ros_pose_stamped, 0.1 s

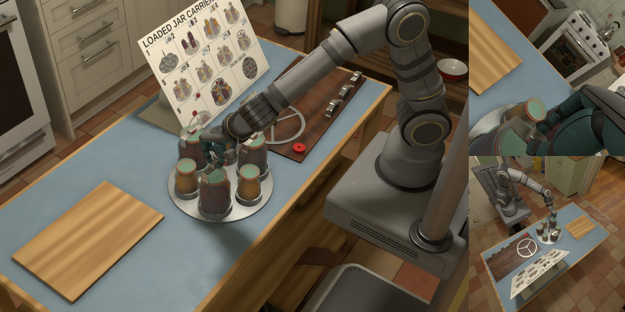R 406 295 960, 1 0 -100, 100 -4 1, 5, tips 13 26 104, 13 49 106, 5 37 53. Base. Camera -148 986 1816, 42 -59 -69, -81 -59 0
pose: {position: {x: 0.4055, y: 0.2945, z: 0.9597}, orientation: {x: 0.721, y: 0.693, z: 0.002, w: 0.002}}
gripper: {position: 0.0048}
thumb: {thumb_x: 0.0134, thumb_y: 0.0257, thumb_z: 0.1045}
index: {index_x: 0.0132, index_y: 0.0488, index_z: 0.1057}
middle: {middle_x: 0.0053, middle_y: 0.0374, middle_z: 0.0526}
base: {forward: 0.0000, left: 0.0000, turn_left: 0.000}

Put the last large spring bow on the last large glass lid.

pose: {position: {x: 0.4057, y: 0.2948, z: 0.9432}, orientation: {x: 0.720, y: 0.694, z: -0.001, w: -0.001}}
gripper: {position: 0.0000}
thumb: {thumb_x: 0.0143, thumb_y: 0.0400, thumb_z: 0.1003}
index: {index_x: 0.0158, index_y: 0.0351, index_z: 0.1004}
middle: {middle_x: 0.0053, middle_y: 0.0374, middle_z: 0.0524}
